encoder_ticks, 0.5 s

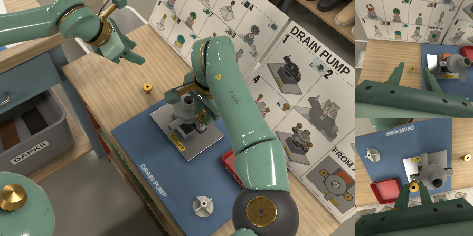R joints 123 1 -103 59 -103 107 -145, 608 4 156, 0 1 -100, 23 97 1, 25. L joints 110 57 -81 104 -121 79 1, 637 247 179, 53 -26 -81, -43 -90 1, 49. Torso joints 180. Base. Camera 255 -184 831, 40 30 -87, 62 -78 2
3452,2061,878,2715,880,3267,393,25,3297,2701,1121,3233,668,2946,2064,49,180,0,0,2048

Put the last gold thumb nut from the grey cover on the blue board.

3457,2229,910,3023,851,3234,772,0,3297,2701,1121,3233,669,2945,2063,49,180,0,0,2048
